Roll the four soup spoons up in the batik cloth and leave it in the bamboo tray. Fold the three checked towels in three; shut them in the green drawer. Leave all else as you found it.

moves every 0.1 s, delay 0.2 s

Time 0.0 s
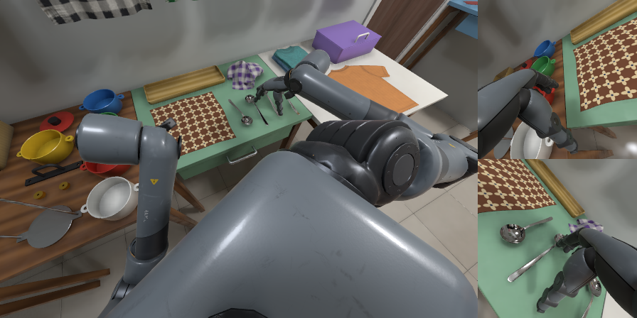C562 R532619375501600499427501569096t517487622i529606624m506607625r482607621e604574288 L436600305500600499573499432096t517513622i529394623m506393625r482393621e446614225 E453562

hold
E509490
E531466
E562432
E591401
E610381
E613378
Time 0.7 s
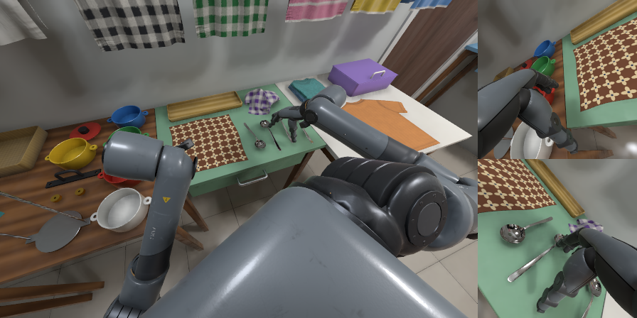C552 R553622366500600499439501579096t517487622i529606624m506607625r482607621e611577268 L448603312500600499561499421096t517513622i529394623m506393625r482393621e446617231 E462552

E599392
E572421
hold
hold
hold
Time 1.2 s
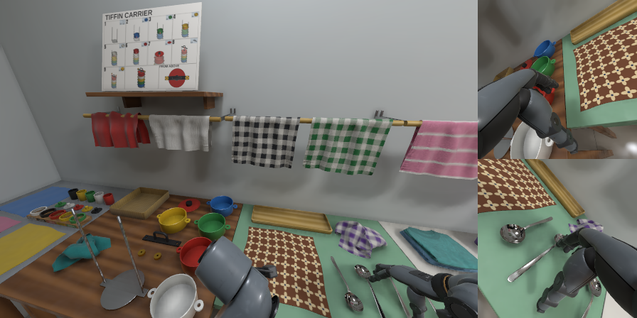C520 R614635317500600499487501599096t517487622i529606624m506607625r482607621e615590203 L496616323500600499514499401096t517513622i529394623m506393625r482393621e454630254 E492519

hold
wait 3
E493503
E470512
E438526
E409538
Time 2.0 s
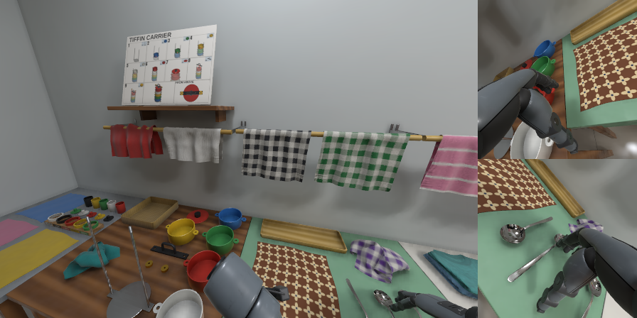C518 R616636314500600499489501599096t517487622i529606624m506607625r482607621e615591201 L498617323500600499511499401096t517513622i529394623m506393625r482393621e454630255 E493518

E394545
E398542
E423532
hold
hold
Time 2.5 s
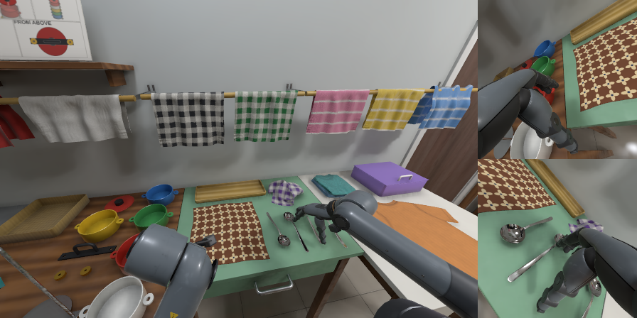C529 R562631358500600499445501583096t517487622i529606624m506607625r482607621e613586257 L454612311500600499556499417096t517513622i529394623m506393625r482393621e446626231 E466529

hold
hold
hold
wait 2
R500491500
R500481500500499500500
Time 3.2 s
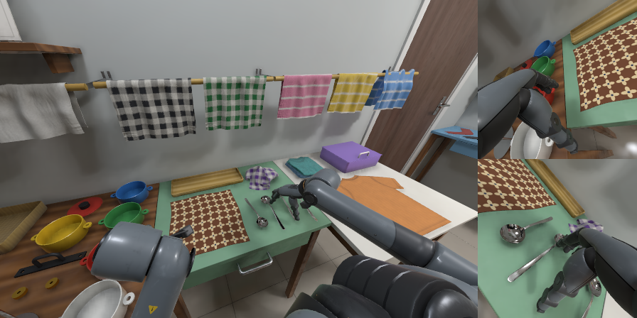C532 R548630364500600499436501577096t517487622i529606624m506607625r482607621e610585269 L445611306500600499564499423096t517513622i529394623m506393625r482393621e446625226 E460531

R499475500500495500500
R498475500500490500500
R496478501500486500500
R494482502500484500500
R491484504500484500500
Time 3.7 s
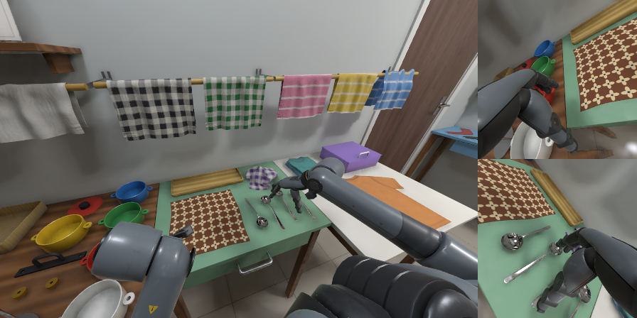C532 R547619364500600500428500570096t517487622i529606623m506607625r482607621e610582271 L445611306500600499564499423096t517513622i529394623m506393625r482393621e446625226 E460531

R489486505500484500500
R487489505499484500500
R485491505499484500500
R484494506500485500500
R484497506500487500500
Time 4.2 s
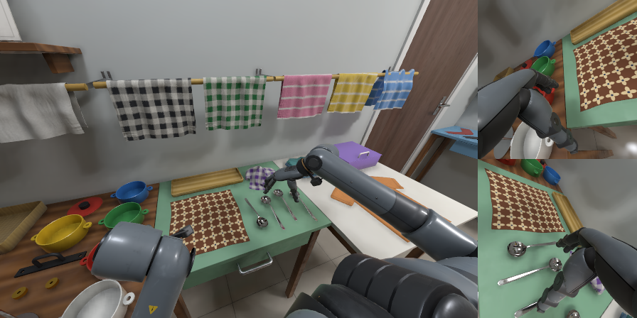C532 R542612367500600499411501545096t517487622i529606623m506607625r482607621e609580281 L445611306500600499564499423096t517513622i529394623m506393625r482393621e446625226 E460531

R487498504500490500500
R492499503500493500500
R496500501
R499500500
hold
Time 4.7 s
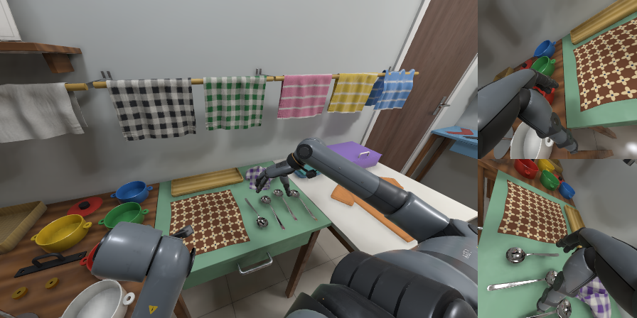C532 R535610369501600499404501527096t517487622i529606623m506607625r482607621e607577291 L445611306500600499564499423096t517513622i529394623m506393625r482393621e446625225 E460531

hold
B500500499
B500500491
B500500475
B500500457
R502500500 L502499500 B500500443
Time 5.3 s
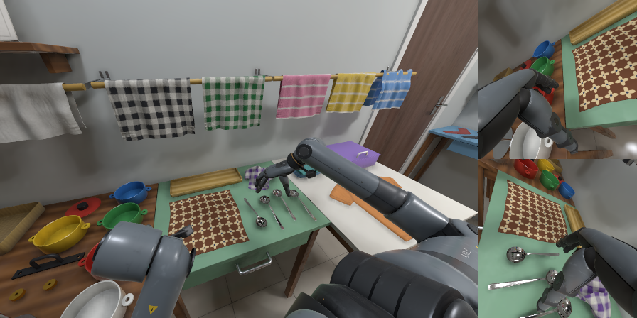C532 R535610369501600499404501527096t517487622i529606623m506607625r482607621e606577292 L445611306500600499564499423096t517513622i529394623m506393625r482393621e446625225 E460531

B500500435
R501500499 L501500500 B500500432
B500500435
B500500443
B500500455
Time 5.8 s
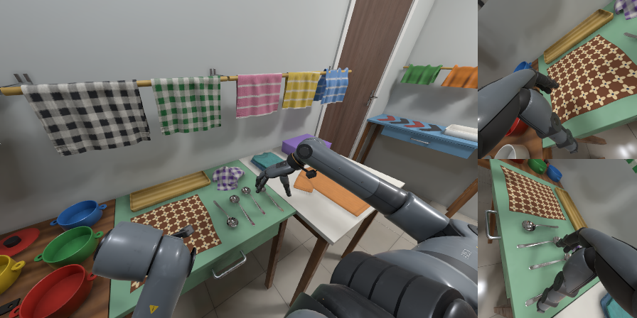C532 R535610369501600499404501527096t517487622i529606623m506607625r482607621e605577294 L445611306500600499564499423096t517513622i529394623m506393625r482393621e445625224 E460531

L499500500 B500500471
hold
R497499500 L498500499
hold
R499500500
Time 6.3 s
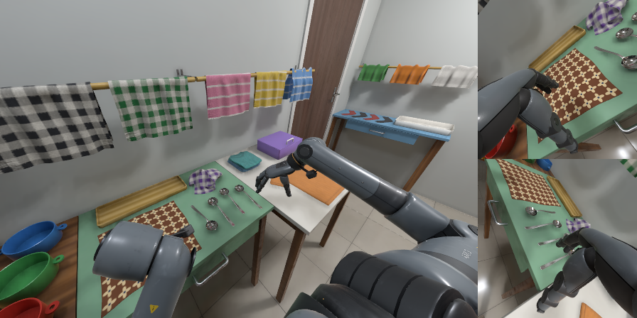C532 R535610369500600499404501527096t517487622i529606623m506607625r482607621e607577291 L445611306500600499564499423096t517513622i529394623m506393625r482393621e445625226 E460531

hold
hold
hold
E502501
E518507
E545517
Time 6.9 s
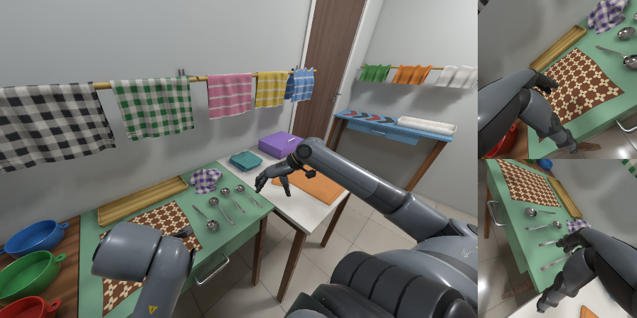C532 R535610369501600499404501527096t517487622i529606623m506607625r482607621e607577291 L445611306500600499564499423096t517513622i529394623m506393625r482393621e446625225 E460531

E572527
E582531
E570527
E543516
hold
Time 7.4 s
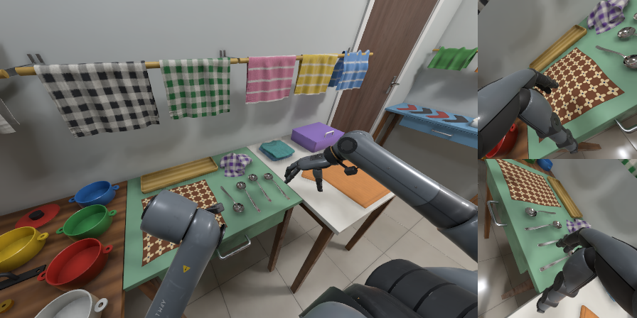C537 R569608357501600499413501549096t517487622i529606623m506607625r482607621e619575264 L466609318500600499544499410096t517513622i529394623m506393625r482393621e447622240 E474537

hold
hold
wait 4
Lr500505501
Lr502527499
Lr505559478
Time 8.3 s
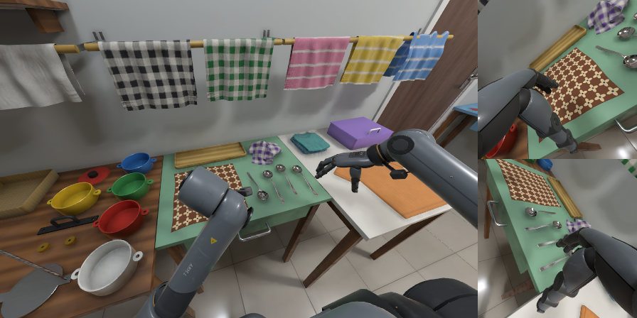C540 R587607346500600499421501562096t517487622i529606623m506607625r482607621e623574247 L480608322500600499530499405096t517513622i529394623m506393625r482393621e450621248 E483540

Lr504557453
Lr502532450
hold
Lr500500491
Lr500500497
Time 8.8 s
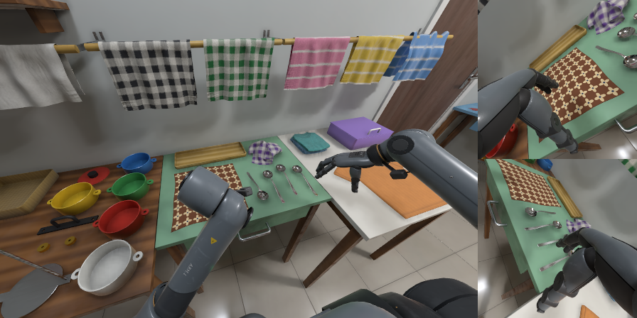C540 R587607346500600499421501562096t517487622i529606623m506607625r482607621e623574247 L480608322500600499530499405096t517513622i529394623m506393625r487460578e450621248 E483540

hold
Rr500495501
Rr502473499
Rr505441478
Rr504443453
Rr502468450
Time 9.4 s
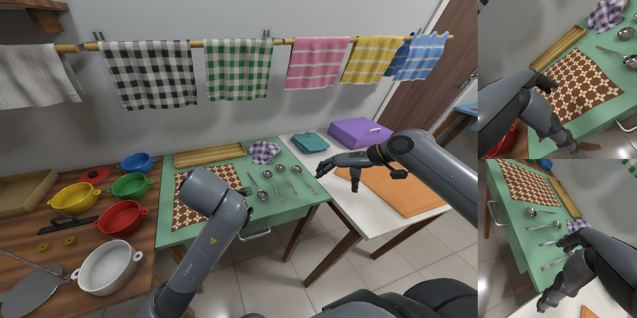C540 R587607346500600499421501562096t517487622i529606623m506607625r484586621e623574247 L480608322500600499530499405096t517513622i529394623m506393625r487460567e450621248 E483540

hold
Rr500499492
Rr500500497
R499500501500499500500t500502500i500499500m500499500 L501500501500501500500t500498500i500501500m500501500
R498500503500497500500t500506502i500497501m500497501r500500497 L503500504500505500500t500494502i500503501m500503501r500500499e494498504
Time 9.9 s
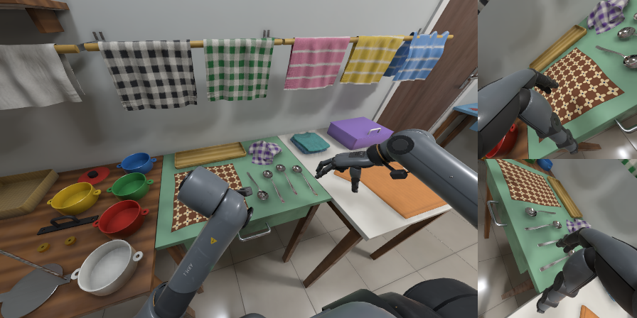C540 R587607346500600499421501562096t517487622i529606623m506607625r487540569e623574247 L480608322500600499530499405096t517513622i529394623m506393625r487460567e450621248 E483540

R497500505500495500500t500504501m500496500r500500499 L505500509500509500500t500496501m500504500r500499500e489496509
R495500508500492500500t500507502i500495501m500498500 L508500513500513500500t500493502i500505501m500502500r500500499e484494513
R494501510500490500500t499500500i500497501m500500499 L510501516500516500500t499500500i500503501m500500499r500500501e481492515
R494501511500490500500t500502500i500497500m500496500 L512500516500517500500t500498500i500503500m500504500e480491515
R494501511500490500500t500509502i500496501 L512501516500517499500t500491502i500504501r500500499e481490515
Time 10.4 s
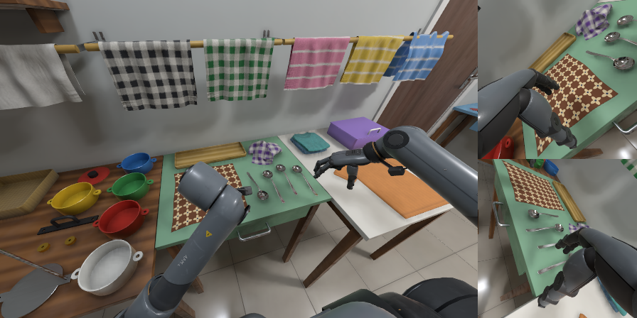C540 R586607349500600499416501554092t517494624i529601625m506603625r487540566e624573251 L483608327499600499514499401092t517506624i529399625m506397625r487460566e445620252 E483540

R494501511500489500500t500501500i500500499m500499500 L513501516501517499500t500499500i500500499m500501500r500500499e481489515
R494502511501489500500t500503499i500497499m500496500 L514501516501517499500t500497499i500503499m500505500r500501500e481487515
R494502511501490501500t500500499m500495500 L514502515500517500500t500500499r500500501e482485516
R494502511500490501500t500502499i500495500m500491500 L514502515500517500500t500498499i500505500m500508500e483484516
R494503511500490500500t500504500i499494500m500495500 L515502515500517499500t500496500i499506500m500505500e484483516
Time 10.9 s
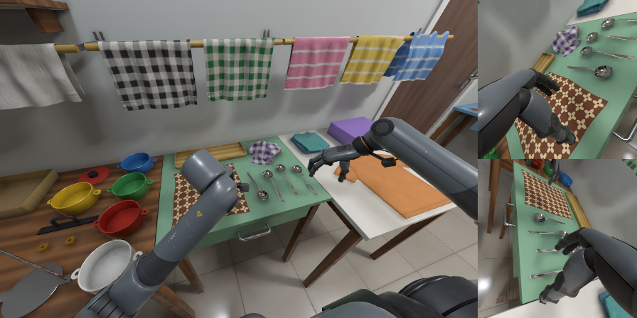C540 R583608355501600500407501536083t517498624i528596625m506598625r487540566e623570261 L490608336499600499483499402083t517502624i528404625m506402625r487460566e435613260 E483540

R494503512500490500500t500504500i499494500m500495500 L515502516500518499500t500496500i499506500m500505500e485481516
R493503512500490500500t500505500i499494500m500495500 L515503515500518499500t500495500i499506500m500505500e487480516
R493503512501489500500t500504500i499494500m500495500 L516503515501517499500t500495500i499506500m500505500e491481515
R494504511501489500500t500504500i499494500m500495500 L516503515501517499500t500496500i499506500m500505500e498485514
R494504511500490500500t500508500i499494500m500495500 L517503515500517500500t500492500i499506500m500505500e503486513
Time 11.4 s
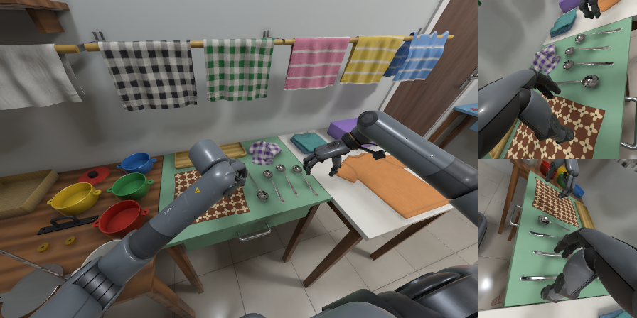C540 R580609361501600499402501518068t517504624i527588624m506589625r487540566e620568273 L498610344499600499452499412068t517496624i527412624m506411625r487460567e427603270 E483540

R494504512500490501500t500504500i499495500m500495500 L517504514500517500500t500496500i499505500m500505500e502482515
R494505512501490501500t500507500i500495500m500495500 L517505514500517499500t500493500i500505500m500505500e501480515
R494507512501489500500t500504500i500496500m500495500 L517506515500517499500t500496500i500504500m500505500e505482514
R494509512500488499500t500507500i500495500m500495500 L518509514500517499500t500496500i500505500m500505500e507480515
R494514512500488500500t500504500i500496500m500495500 L519514514500517500500t500496500i500504500m500505500e507477515
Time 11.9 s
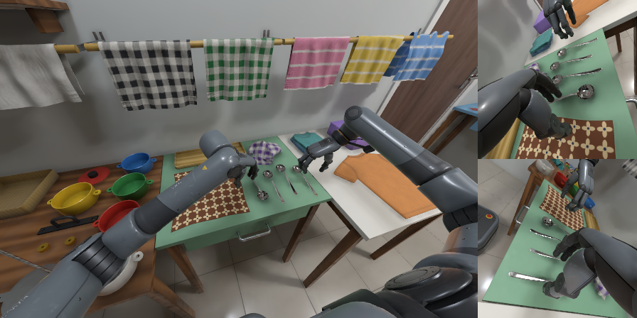C540 R577612367500600500400500498052t517512624i526579625m506581625r487540566e615571284 L507612352500600500427499432051t517488624i526421625m506419625r487460567e427593278 E483540

R494517512500489500500t500504500i500495500m500495500 L518517514501517500500t500496500i500505500m500505500e513481513
R494518511500489500500t500504500m500495500 L518518513501515499500t500496500m500505500e519489509
R495516510501491500500t500504500i500497500m500496500 L516517510500513499500t500496500i500503500m500504500
R497512507501494500500t500504500m500497500 L511513507500509500500t500496500m500503500
R498507504500496500500t500504499i500498500m500498499 L507508504501506500500t500498500
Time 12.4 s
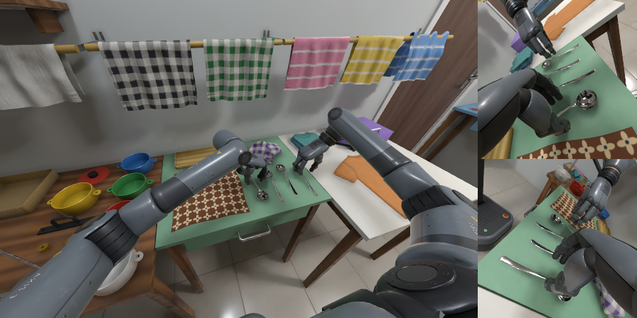C540 R574620374500600499403499476037t517519624i526572625m506573625r487540566e606576295 L517620359500600500410500457038t517482624i526428625m506427625r487460567e434583286 E483540

Rt500501500i500499500m500499500 Lt500492499i500504500m500505499r500500498
R499501500t500503500i500499500m500498500 L501500500t500499500i500499500m500501500r500500499
Rt500508498i500496499m500496499r500501498 Lt500499500i500499500m500499500r500500501
Rt499500500i500501500m500501500r500500501 Lr500500501
Rr500500501 L500501500
